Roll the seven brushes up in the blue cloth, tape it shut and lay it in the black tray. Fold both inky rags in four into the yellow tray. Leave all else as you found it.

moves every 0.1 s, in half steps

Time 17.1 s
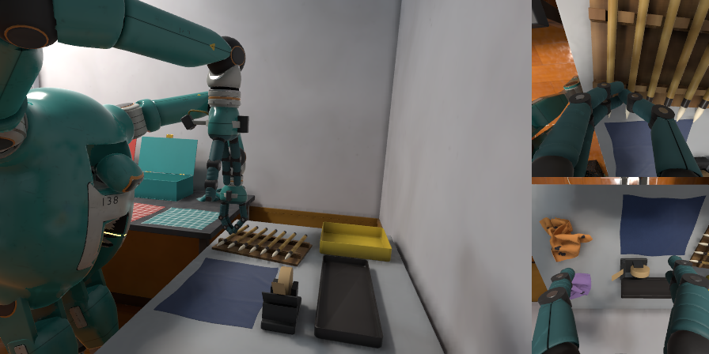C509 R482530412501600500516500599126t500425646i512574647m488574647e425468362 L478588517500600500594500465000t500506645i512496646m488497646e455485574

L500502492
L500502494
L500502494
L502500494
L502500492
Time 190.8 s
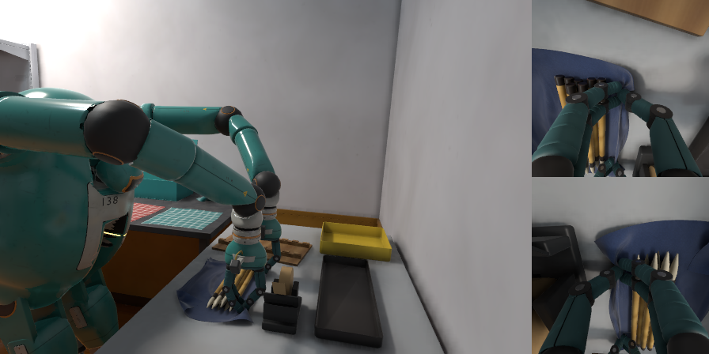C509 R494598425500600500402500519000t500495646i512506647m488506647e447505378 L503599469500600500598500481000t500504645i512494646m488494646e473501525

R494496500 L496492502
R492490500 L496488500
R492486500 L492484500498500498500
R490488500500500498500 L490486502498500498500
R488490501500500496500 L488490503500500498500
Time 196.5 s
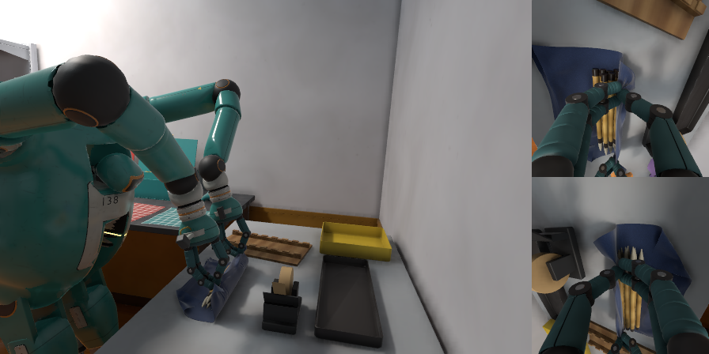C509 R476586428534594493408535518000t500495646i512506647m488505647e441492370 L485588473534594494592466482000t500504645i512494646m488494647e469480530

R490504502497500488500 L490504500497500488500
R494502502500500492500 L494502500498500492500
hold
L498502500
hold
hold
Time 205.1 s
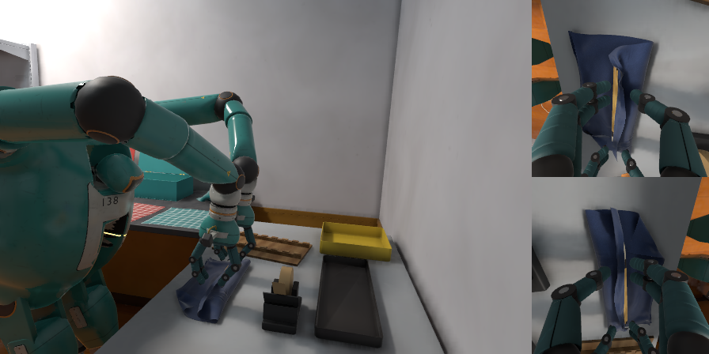C509 R475588433488599502403488519026t500478645i512521647m488521646e445497376 L481590468488599502597512481026t500522645i512479646m488479647e472490527

R498510502 L496512498
R496512504e502500508 L496514498
R494512504 L494512498
R494506504 L490508498
R488506503 L486506501
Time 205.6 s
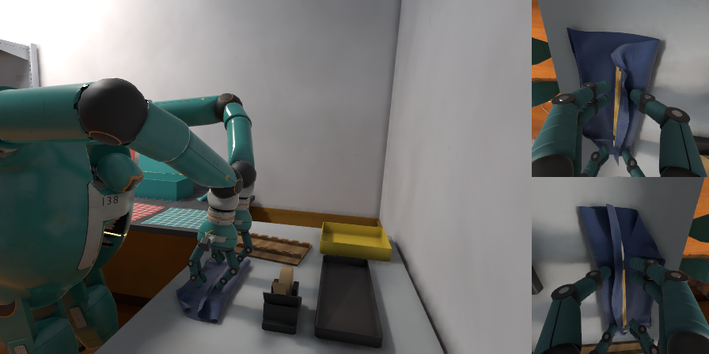C509 R474591434488599502403488519026t500478645i512521647m488521646e445498377 L479593468488599502597513481026t500522645i512479646m488479647e472491526

R488504501 L484502501
R488502501 L484500503
R486500503 L484500503
R486500503 L486500503
R486500503 L486500503
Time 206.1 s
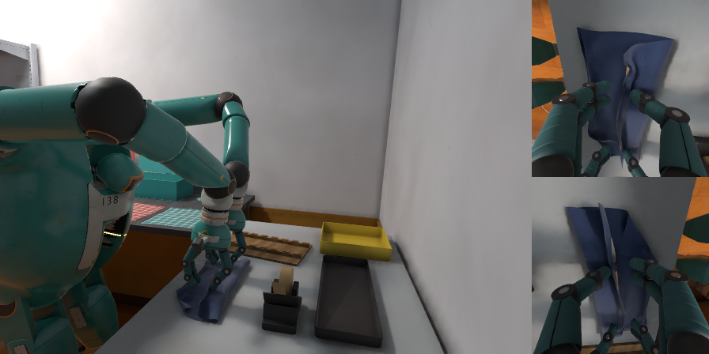C509 R471591435488599502403488519026t500478645i512521647m488521646e445498376 L475593468488599502597512481026t500522645i512479646m488479647e472490527

R484502503 L484502503
R484502503 L484502503
R486504503 L484504503
R486504503 L486506501
R486506503 L488506501
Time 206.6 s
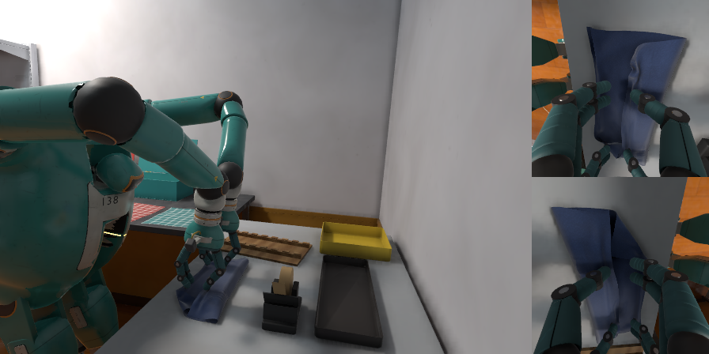C509 R466592436488599502403488519026t500478645i512521647m488521646e445498375 L471594469488599502597512481026t500522645i512479646m488479647e471489527

R488508503 L486506501
R486506503 L486506503
R486502503 L486502503
R488496501 L486496503
R488494503 L488494501
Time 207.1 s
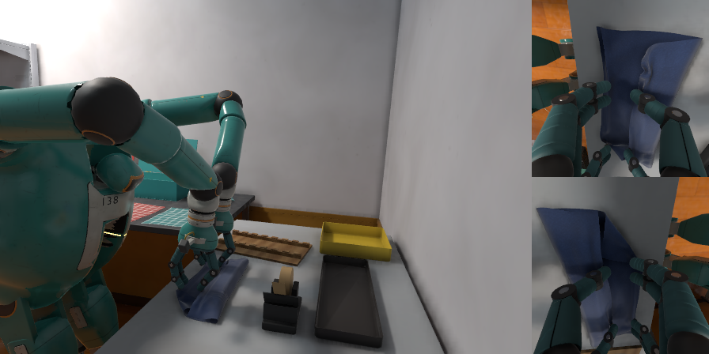C509 R463593436488599502403488519026t500478645i512521647m488521646e444498375 L467594470488599502597512481026t500522645i512479646m488479647e471489527

R490490502 L492492500
R492488500 L492488500
R492486500e498484500 L492486502
R494486502 L494486502
R496488502 L496488500
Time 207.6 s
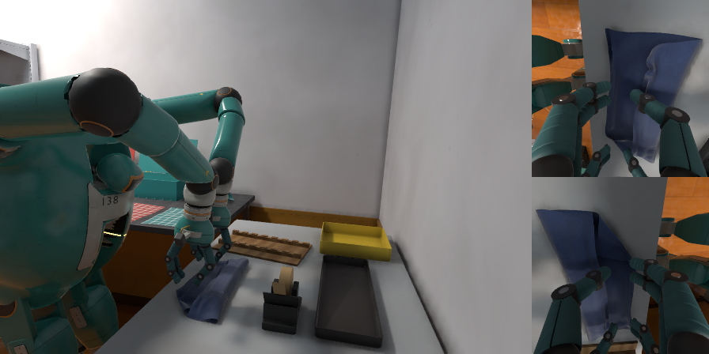C509 R461589437488599502403488519026t500478645i512521647m488521646e444495374 L465591470488599502597512481026t500522645i512479646m488479647e471486528

R496492500 L498492500
hold
hold
hold
hold
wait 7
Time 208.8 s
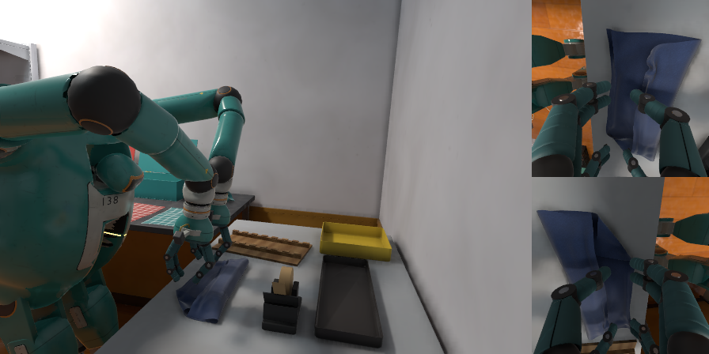C509 R460589436488599502403488519026t500478645i512521647m488521646e444494374 L465590470488599502597513481026t500522645i512479646m488479647e471486528

hold
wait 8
R498502502t500495500i500505500m500505500
R496506504500500498500t500488500i500512500m500512500
R490510506
R488514509500500496500
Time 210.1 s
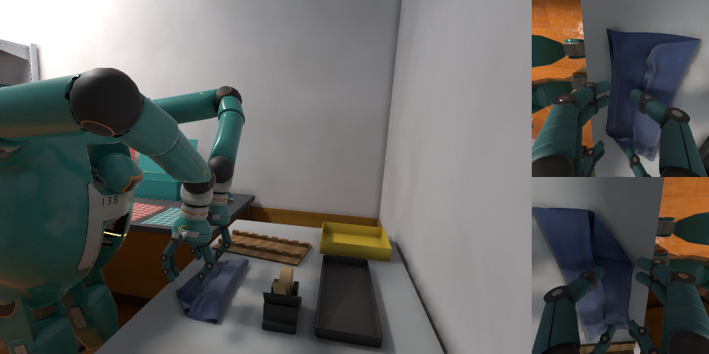C509 R459590438489599502402489519046t500468645i512531647m488531647e444495375 L465590470488599502597513481026t500522645i512479646m488479647e471486528

R486516511500500496500
R486514511500500496500
R488514511498500496500
R488514509498500496500
R492514506
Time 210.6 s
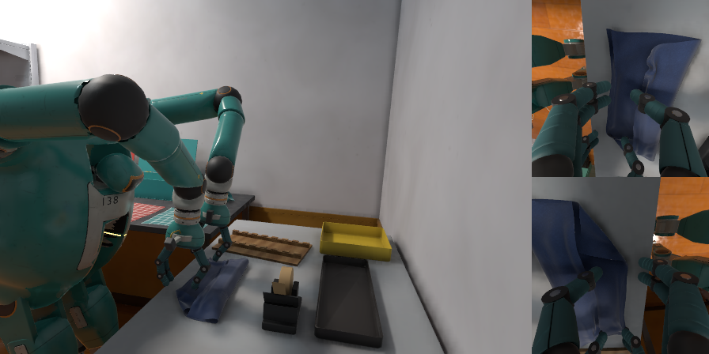C509 R456594440493600501402493519050t500466645i512533647m488533647e445497377 L465590470488599502597513481026t500522645i512479646m488479647e471486528

R498514504
R500514500
R500512498
R498508494
R498506490
